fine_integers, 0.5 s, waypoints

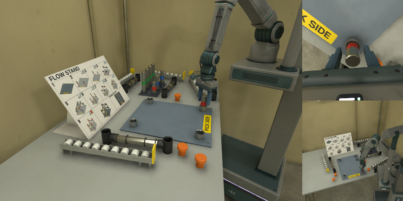R 219 411 816, 0 0 -100, 92 -40 0, 50. Base. Camera -102 1253 1227, 57 -70 -43, -78 -63 0
21911,41123,81592,-26275,-17220,4,5024,0,0,0

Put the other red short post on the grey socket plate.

23720,40998,88053,-26611,-16681,-25,5024,0,0,-1
